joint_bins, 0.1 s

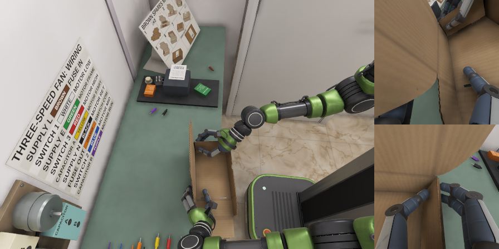R joints -12 -7 90 43 -42 44, 579 -91 909, 85 -3 -52, 13 -96 27, 16, tips 0 -22 145, 12 14 146, -12 9 144. L joints 9 23 51 43 -98 -50, 593 100 913, 36 -87 -34, -78 -9 -62, 49, tips 0 61 145, 12 -7 145, -12 -3 143. Torso joints 756. Base. Camera 559 307 1706, 9 -52 -85, -99 -12 -4

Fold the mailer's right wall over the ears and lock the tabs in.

128 128 128 128 128 128 40 128 128 128 128 128 128 128 128 128 128 128 128 128 128 128 148 128 128 128 128 128 128 128 128 128 128 128 128 128
